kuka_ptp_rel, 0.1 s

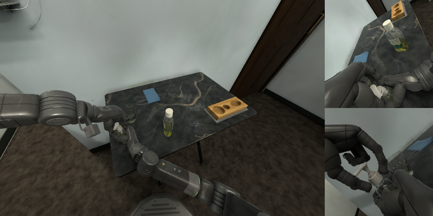R joints 31 4 -64 101 -38 -32 137, 443 214 61, 21 97 -12, 97 -20 11, 0, tips 15 45 121, 20 51 126, 4 48 123, -13 47 121, -27 51 108. L joints 143 55 -138 130 79 -35 38, 430 163 118, 0 0 -100, -76 65 0, 26, tips 15 -24 124, 24 -64 125, 6 -65 126, -10 -41 58, -22 -41 53. Torso joints 178. Base. Head -3 37. Camera 164 -2 510, 69 -4 -72, -5 -100 1

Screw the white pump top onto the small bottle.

L: GRIP(22.2)
L: SET_index({index_x 0.0, index_y 1.0, index_z 0.0})
L: SET_middle({middle_x 0.1, middle_y 1.0, middle_z -0.5})
